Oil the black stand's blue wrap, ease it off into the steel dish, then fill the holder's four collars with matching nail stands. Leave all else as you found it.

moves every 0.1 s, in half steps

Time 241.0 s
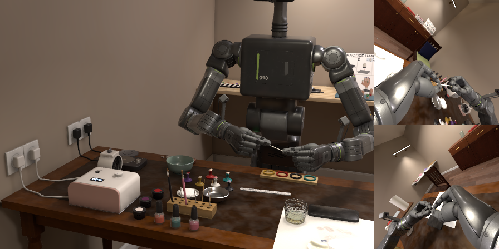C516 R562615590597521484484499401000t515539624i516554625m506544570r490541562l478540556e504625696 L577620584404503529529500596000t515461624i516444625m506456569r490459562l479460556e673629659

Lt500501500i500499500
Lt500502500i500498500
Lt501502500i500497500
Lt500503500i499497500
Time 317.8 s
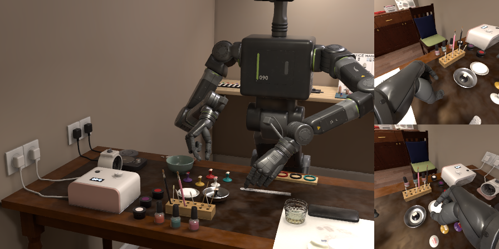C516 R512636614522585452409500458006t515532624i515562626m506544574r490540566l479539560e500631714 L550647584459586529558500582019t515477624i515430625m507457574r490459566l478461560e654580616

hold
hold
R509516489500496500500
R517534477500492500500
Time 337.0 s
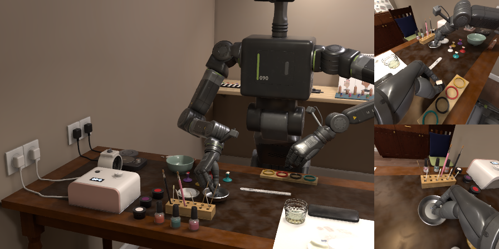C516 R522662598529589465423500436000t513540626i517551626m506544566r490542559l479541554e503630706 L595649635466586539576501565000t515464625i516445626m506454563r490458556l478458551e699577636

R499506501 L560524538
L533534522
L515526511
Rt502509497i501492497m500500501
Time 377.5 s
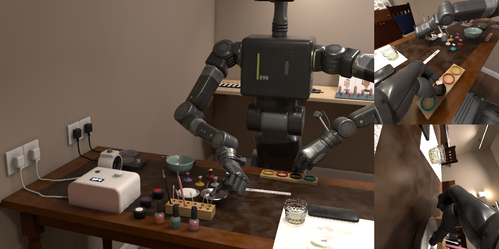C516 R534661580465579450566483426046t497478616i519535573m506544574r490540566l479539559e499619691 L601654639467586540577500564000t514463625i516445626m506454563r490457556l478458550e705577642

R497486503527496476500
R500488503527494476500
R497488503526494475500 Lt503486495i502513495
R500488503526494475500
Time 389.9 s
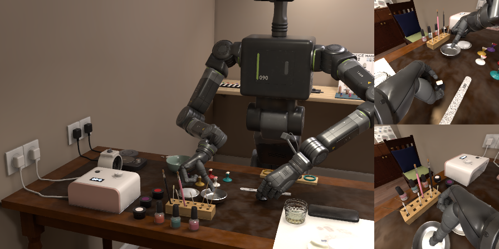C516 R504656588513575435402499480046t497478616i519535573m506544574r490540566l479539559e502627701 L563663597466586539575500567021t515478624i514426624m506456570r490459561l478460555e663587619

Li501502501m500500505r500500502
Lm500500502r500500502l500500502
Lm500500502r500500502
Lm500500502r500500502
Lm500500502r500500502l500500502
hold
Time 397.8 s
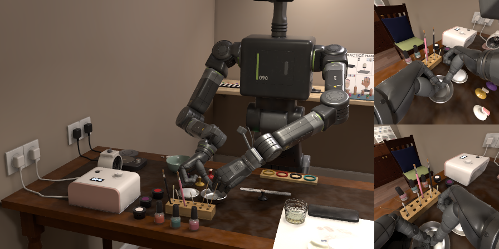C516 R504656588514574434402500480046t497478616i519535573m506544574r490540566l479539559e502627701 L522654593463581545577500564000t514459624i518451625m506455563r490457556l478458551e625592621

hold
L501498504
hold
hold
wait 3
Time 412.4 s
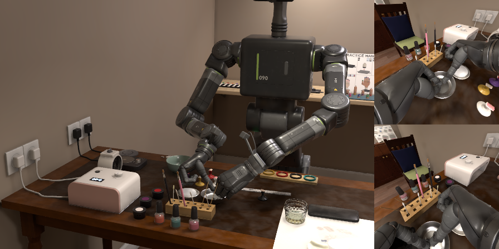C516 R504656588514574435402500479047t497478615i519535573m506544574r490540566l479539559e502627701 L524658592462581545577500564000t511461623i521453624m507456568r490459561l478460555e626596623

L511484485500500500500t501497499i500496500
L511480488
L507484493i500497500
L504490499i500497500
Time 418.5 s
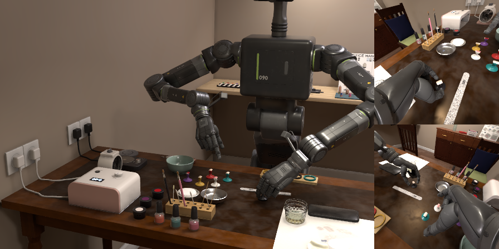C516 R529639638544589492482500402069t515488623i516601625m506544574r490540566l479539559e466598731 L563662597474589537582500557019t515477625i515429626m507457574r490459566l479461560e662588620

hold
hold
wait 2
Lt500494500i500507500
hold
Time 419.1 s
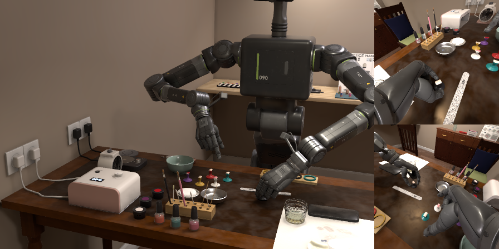C516 R529639638544589492482500402069t515488623i516601625m506544574r490540566l479539559e466598731 L563663597474589537582500557015t515474625i515432626m507457574r490459566l479461560e662588620

Li500508500
Lt500495500i501508500
Lt500495500i501507500
Lt500495500i501508500
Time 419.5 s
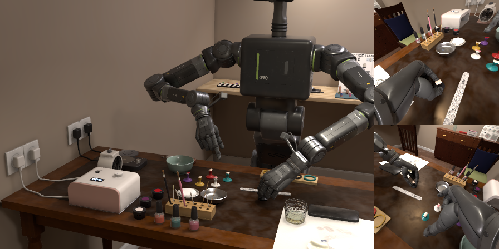C516 R529639638544589492482500402070t515488623i516601625m506544574r490540566l479539559e466598731 L563663597474589537582500557004t515468625i516442626m507457574r490459566l479461560e662588620

Lt500495500i501508500
Lt500495500i501507499
Lt500497499
Lt500492497i501508497m500500499r500500499l500500499
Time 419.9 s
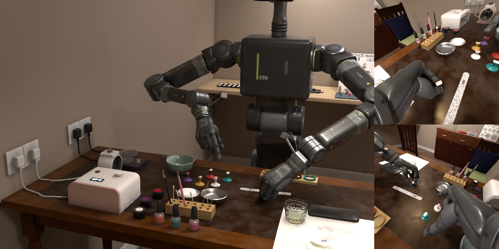C516 R529639638544589492482500402070t515488623i516601625m506544574r490540566l479539559e466598731 L563663597474589537582500557001t515467625i516446626m507457574r490459566l479461560e662588620

Lt501487495i502511495m500500497r500500497l500500497
Lt501487496i501509497l501500497
Lt501491497i501504498m500500497r500500497
Lt501492498i501502499m500500497r500500497l501499497
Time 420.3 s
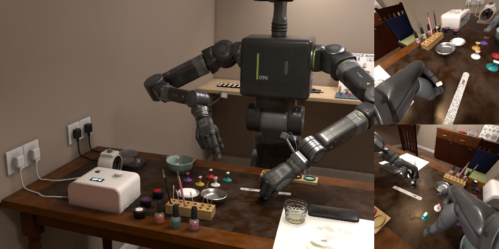C516 R529639638544589492482500402070t515488623i516601625m506544574r490540566l479539559e466598731 L563663597474589537582500557001t515468625i517449625m507456570r490459563l479461557e662588620

Lm500500497
Lt501491498i500502499m500500497r500499498l500499498
Lr500499498
hold
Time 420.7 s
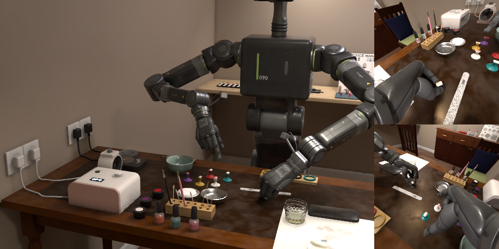C516 R529639638544589492482500402070t515488623i516601625m506544574r490540566l479539559e466598731 L563663597474589537582500557001t515468625i517449625m507456567r490459560l479460554e662588620

hold
Rt499511502i499497500 L501468501
Rt499517502i499491500 L504440504
Rt500517501i500490500 L515428514t501490497e529442490
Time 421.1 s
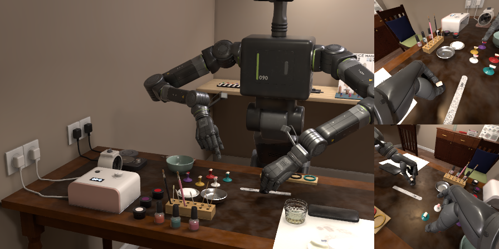C516 R529639638545589492482500402058t515497624i515596626m506544574r490540566l479539559e466598731 L563657598474589537582500557001t515468625i517449625m507456567r490459559l479460554e664584619

Rt500512500i500494499 L529436533500498500500e543440497
Rt500511500i500493499 L549460553500496500500e562452509
Rt500514500i500489500 L567486572500496500500t501488497i500503499m500499499l500499499e571468520
Rt500513500i500489500 L576498582501496501500t502487496i501504498m500499498r499499498
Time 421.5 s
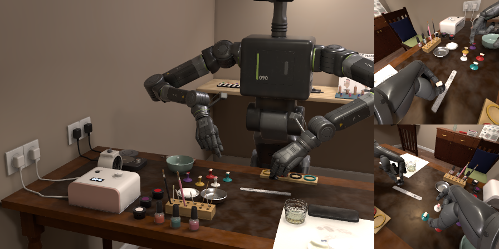C516 R529639638545589492482500402033t515516624i515583626m506544574r490540566l479539559e466598731 L575648610473589536580501559001t515468625i516448626m507456566r490459559l479459554e676574620

Rt500510500i500488500 L574498584503496500500t502486496i501505498m500499498l500499498
Rt500497500i500496500 L574498584501496499500t502486496i501507497m500500497r500499498
Rt501508498i501489498m500500499r500500499l500500499 L573500582500496500500i501508497m500500498r500499498
Rt500499500i500498500m499500500r500500501l500500501 L572504578500494500500l500500499
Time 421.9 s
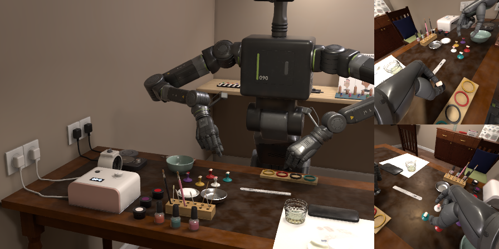C516 R529639638545589492482500402020t515522624i516572625m506544574r490540565l479539559e466598731 L591648628471589535578501563001t515468625i517449625m507455563r490457557l478459552e694575631

Rt500503500i500496500l500500501 L568508573t502487496i501506497
Rt501509498i501490498m500500499r500500499l501500500 L548522554t502486496i501506497
Rt502527492i503473491m501500497r500500497l500500497 L529536533t502487496i501505498
Rt500502500i500498500m500500501r500500499l501500500 L512528516503500500500t502488497i501504498
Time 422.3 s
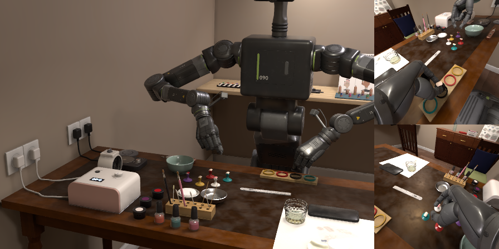C516 R529639639544589492482500402000t516538620i517554620m506543572r490540564l479539558e466598731 L600654638471589535577500564001t516468625i517449625m507455563r490457556l478459551e704578641

Rt499491503i499510503m500500502r500500501l500500501 Lt501492498i500502499
Rt499484504 Lm500500502r500501501l501500501
Lt501491497r500501502l501500502
Ri499502500 Lm500500503l501501502
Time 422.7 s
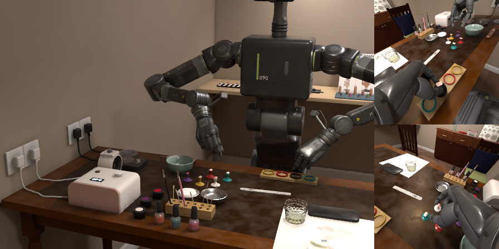C516 R529639638544589492482500402018t515524624i516570625m506543574r490540566l479539560e466598731 L600654638471589535577500564001t516468625i517448626m507455565r490458558l479459553e704578642

hold
L499500499
R501500499 L499500496
hold
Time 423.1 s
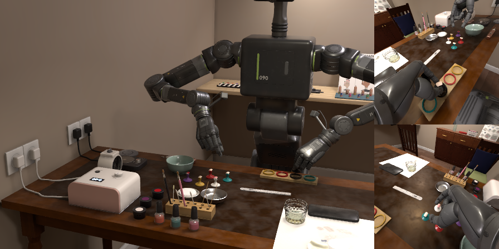C516 R529639638544589492482500402019t515523624i515570625m506543574r490540566l479539560e466598731 L600654638471589535577500564001t516468625i517448626m507455567r490458558l479460553e704578642

hold
hold
L500500503493500507500
L501502501485500516500
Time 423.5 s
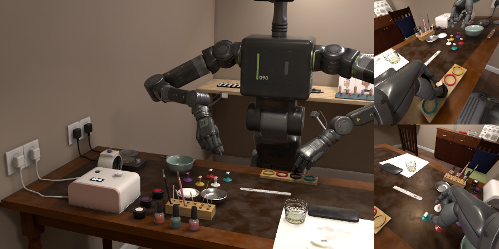C516 R529639638544589492482500402019t515523624i515570625m506543574r490540566l479539560e466598731 L600654638468589532577505564001t516468625i517448626m507455567r490458558l479460553e705579642

L504504502482500524500
L504506502479500527500t501489498r500500501
L504508504482500524500
L504508504485500519500t501487497i500503499m500500499
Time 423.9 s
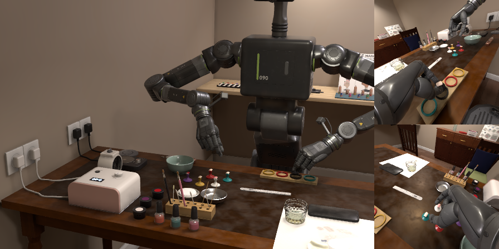C516 R529639638544589492482500402019t515523624i515570625m506543574r490540566l479539560e466598731 L600656638452586520574527561001t515468625i517448626m507455567r490458559l479460553e710586653

L507510505489500512500t502486496i501504498m500500498r500499499l500499499
L508512506t502488496i501504498r500499498
L508510506500500500500t501492498i500503499
L504506504503500497500m500500501r500501500
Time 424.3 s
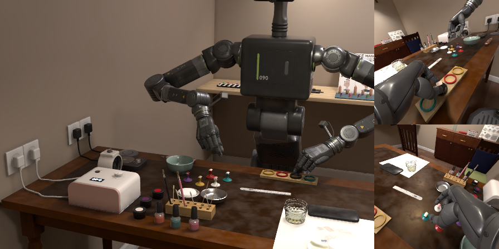C516 R529639638544589492482500402019t515523624i515570625m506543574r490540566l479539560e466598731 L601658639449584517573532560001t515467625i516448626m507455565r490457558l478459552e712591659

L499504501508500491500l500501501
L493502495511498485500r500501501
L493502493515498481500
L492502494520500477500
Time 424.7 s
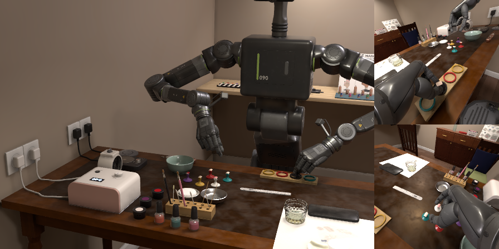C516 R529639638544589492482500402019t515523624i515570625m506543574r490540566l479539560e466598731 L601659639459588525575517563001t516468625i516448626m507455566r490459559l478460553e709586651

L492502494520500474500m500501501
L493502493515500478500t501489497
L496502496511500485500t501488496i501504498m500500499
Lt501491497i501502499m500500499
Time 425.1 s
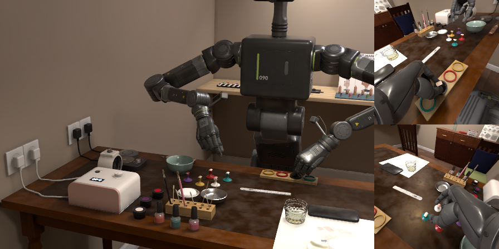C516 R529639638544589492482500402019t515523624i515570625m506543574r490540566l479539560e466598731 L600660638471589535577500564000t516467625i517448626m507456566r490459559l478460553e703581641

hold
Lm500500501
hold
Lt501495499
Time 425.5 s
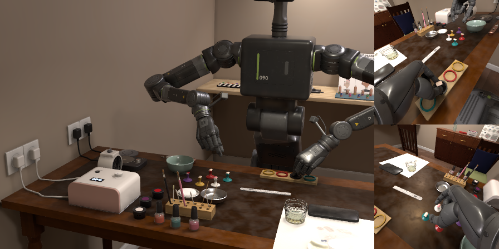C516 R529639638544589492482500402019t515523624i515570625m506543574r490540566l479539560e466598731 L600660638471589535577500564001t516468625i517448626m507456566r490459559l478460553e703581641

R500504500 L501498501t500499500i499500500m500500499
R500508500 Lt500501500i500499500
R500510500 L503498503t500501500i500498501
R500510500 Lt500502500i500497501
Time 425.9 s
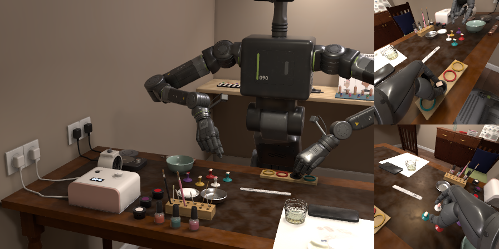C516 R529641638544589492482500402019t515523624i515570625m506543574r490540566l479539560e466599731 L601660638471589535577500564004t515470625i517447626m507456565r490459559l478460553e703580641

R503512500 L503498503t500502500i499496501
R503512500 L504498502t500506500i498489500m500500503r500500502l500500502
R500512500 Lt500510499i498484499m500501505l501502503
R500512500 L503494500m500500506l501502503
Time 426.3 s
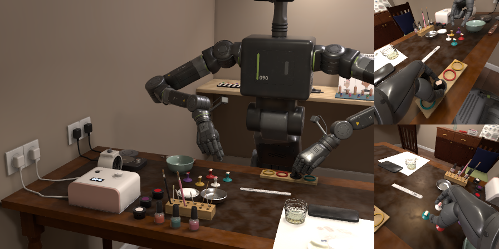C516 R530644638544589492482500402019t515523624i515570625m506543574r490540566l479539560e467600731 L601659639471589535577500564017t515477625i515434626m507457569r490459560l479461556e703580641

R501512499 L506482495t500504500i500492499m500500502r500500502l501501503
R501510499 L509466484t500499500m500500502
R503510500 L512450471503498503500t500497500m499500502r500500502
R501512501 L506444455505496506500r500500502l500500502
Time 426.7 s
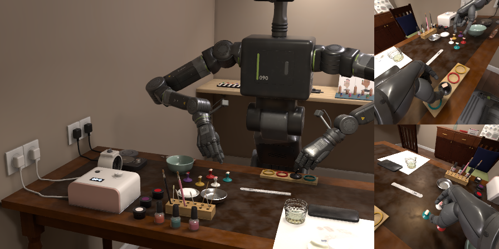C516 R530646638544589492482500402019t515523624i515570625m506543574r490540566l479539560e468601731 L603651634469588535576500565020t515478624i515429626m506457572r490459563l479461558e705574642

R500512500 L494446436508492509500m500500502e491446481
R500512500 L486452421511488509500r500500502e478452472
R501510499 L482456414511486509500e481474479
R501510499 L484458418512488511500m500500501r500501501e491496490
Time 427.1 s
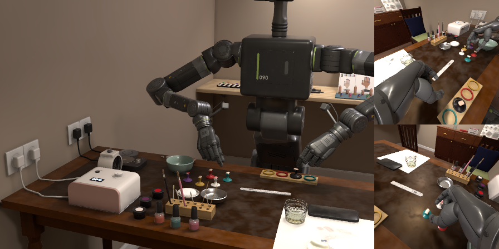C516 R530649638545589492482500402019t515523624i515570625m506543574r490540566l479539560e468602732 L600641617460583538570501571019t515477624i516429626m507457574r490459565l479462559e703565638

R500510500500498500500 L484454415512488513500r500501501
R501510501 L481450412512486513500
R500508500500500500500 L481450410512484513500
R500508500 L481450410512484513500
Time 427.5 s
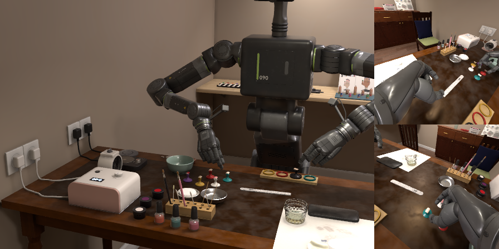C516 R530651638545589492483500401019t515523624i515570625m506543574r490540566l479539560e469603732 L596631598448575541562501578019t515477624i516429626m506457574r490460566l479462559e700568635

R500506500 L485460425509488510500
R501504501 L488470447507492507500
R501502501 L493482471504494504500
hold
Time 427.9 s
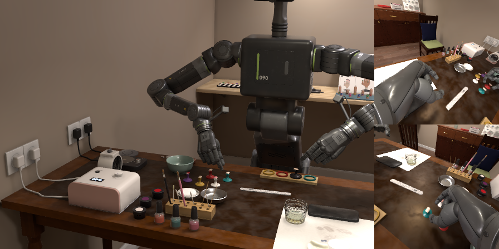C516 R531653638545589492483500401019t515523624i515570625m506543574r490540566l479539560e469604732 L594625588442571541558500581019t515477624i516429626m506457574r490460566l479462559e697570633

hold
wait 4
L500498503
hold
hold
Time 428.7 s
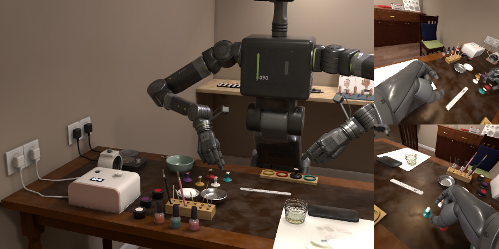C516 R531652638545589492483500401019t515523624i515570625m506543574r490540566l479539560e469604732 L594625589442571541558500582019t515477624i516429626m506457574r490460566l479462559e697570633

R508516501
R517532498
R519534497
R516528497
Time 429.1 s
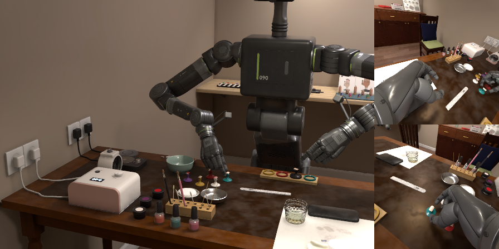C516 R534658637545589492483500401019t515523624i515570625m506543574r490540566l479539560e472608731 L594625589442571541558500582019t515477624i516429626m506457574r490460566l479462559e697570633

R513526499
R513522499
R508514501
hold
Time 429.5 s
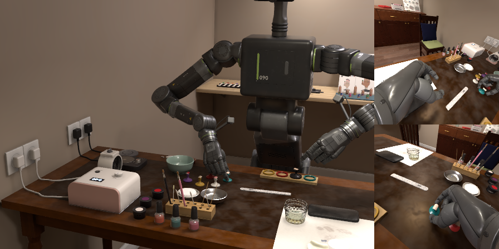C516 R536663637545589492483500401019t515523624i515570625m506543574r490540566l479539560e474611730 L594625589442571541558500582019t515477624i516429626m506457574r490460566l479462559e697570633

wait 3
R499498501
hold
R499496501
hold
hold
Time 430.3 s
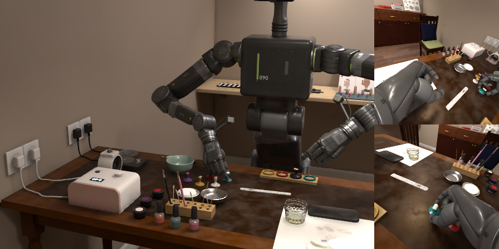C516 R536662637545589492483500401019t515523624i515570625m506543574r490540566l479539560e474611730 L594625589442571541558500582019t515477624i516429626m506457574r490460566l479462559e697570633

hold
Rt500505500i500496500
hold
Ri500496500
Rt500504500i500496500
Ri500496500
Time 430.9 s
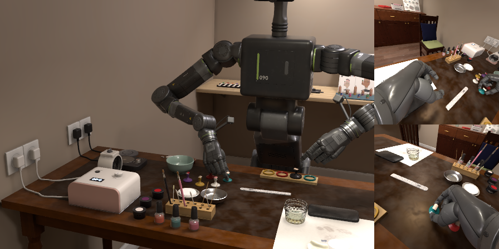C516 R536662637545589492483500401011t515528624i515566625m506543574r490540566l479539560e474611730 L594625589442571541558500582019t515477624i516429626m506457574r490460566l479462559e697570633

Rt499503500i500496500
Rt499503500i500495500
Rt500503500
Rt500504500i500495500
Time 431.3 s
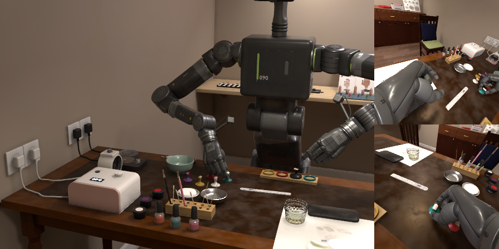C516 R536662637545589492483500401005t515532624i516560625m506543574r490540566l479539560e474611730 L594625589442571541558500582019t515477624i516429626m506457574r490460566l479462559e697570633

Rt500504500i500495500
Rt500504500i501495500
Rt500504500i501495500
Rt501503499i501496498m500500499
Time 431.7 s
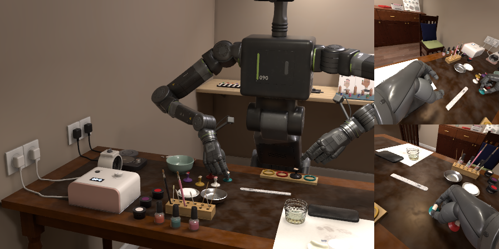C516 R536662637545589492483500401000t515535625i516557626m506543574r490540566l479539560e474611730 L594625589442571541558500582019t515477624i516429626m506457574r490460566l479462559e697570633

R499500501t501507498i501492497m500500497r500500498l500500498
Rt501511496i502489495r500500497l501500497
Rm500500497
Rt501511496i502489496m500500497r500500497l501501497
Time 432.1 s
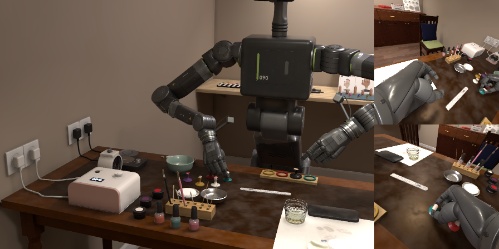C516 R536663637545589492483500401000t515536624i517555625m506544572r490540564l479539557e474611730 L594625589442571541558500582019t515477624i516429626m506457574r490460566l479462559e697570633

Rm500500497r500500497
Rm500500497l500500498
Rm500500497r500500497l500500498
hold
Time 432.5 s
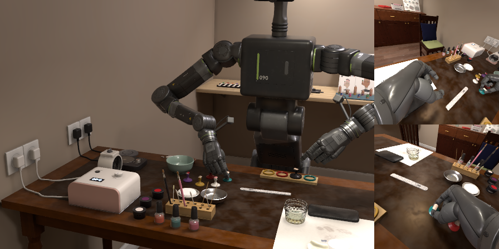C516 R536663637545589492483500401000t515536624i517556625m506544567r490540560l479540554e474611730 L594625589442571541558500582019t515477624i516429626m506457574r490460566l479462559e697570633

R500482500m500500497r500501497l500501498e492488494
R500454500
R508436501500498500500m500500497r500501498l500501498
R524432500500496500500
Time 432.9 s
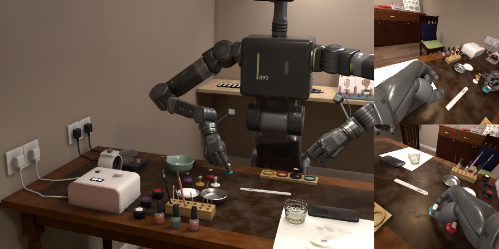C516 R537653637545589493484500401000t515536624i517556625m506544564r490541557l478541552e472608729 L594625589442571541558500582019t515477624i516429626m506457574r490460566l479462559e697570633

R551448497500490500500
R582476496500484500500m500501499r499501499
R601492496500480500500
R605496495500480500500
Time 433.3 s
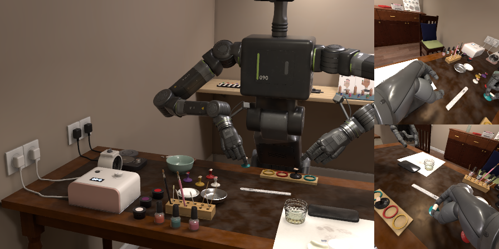C516 R552648637545589497494500400000t515536624i517556625m506545563r490542556l478541551e477613720 L594625589442571541558500582019t515477624i516429626m506457574r490460566l479462559e697570633

R605498495500480500500e548534433
R605500495500478500500
R604498493500480500500
R608496495499480499500
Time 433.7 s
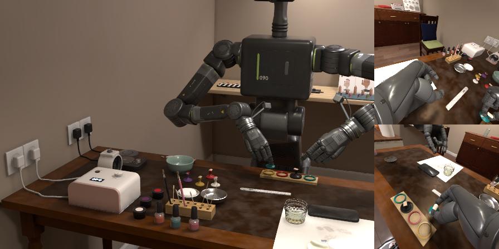C516 R578648635545589505511500401000t515536624i517556625m506545563r490542556l478541551e489620705 L594625588442571541558500582019t515477624i516429626m506457574r490460566l479462559e697570633

R606498496499480499500
R605498498500480500500
R601500496500480500500e567506440
R599502495499480499500
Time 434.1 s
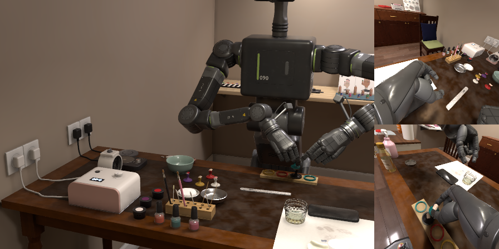C516 R601648635544589512526500403000t515536624i517556625m506545563r490542556l478541551e504624693 L594625588442571541558500582019t515477624i516429626m506457574r490460566l479462559e697570633

R581512498499486499500
R555528499500492500500
R528530502
R510514502
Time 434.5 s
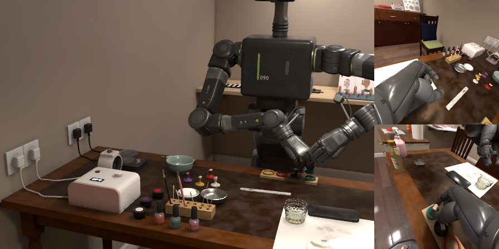C516 R612654635543589514531500405000t515536624i517556625m506545563r490542556l478541551e514625688 L594625588442571541558500582019t515477624i516429626m506457574r490460566l479462559e697570633

R500502503
Rt502511497r500501499
hold
R500500503495500497500
